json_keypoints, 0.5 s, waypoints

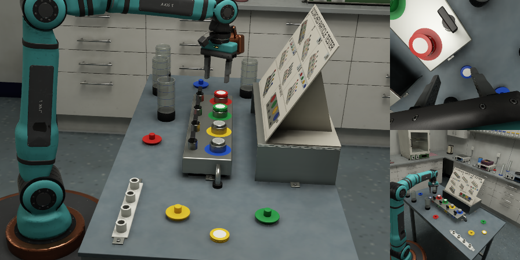R 409 490 111, 0 -7 -100, -99 -13 0, 62. Base. Camera 1332 -956 753, -51 74 -44, 81 58 2
{"arm": {"points": [408.4, 498.0, 231.1, 449.4, 494.9, 111.2, 368.4, 484.6, 111.6]}, "base": [0.0, 0.0, 0.000]}

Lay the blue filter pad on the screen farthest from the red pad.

{"arm": {"points": [373.9, 524.9, 163.3, 412.8, 536.4, 43.2, 334.5, 512.9, 43.4]}, "base": [-0.1, -0.1, -0.001]}
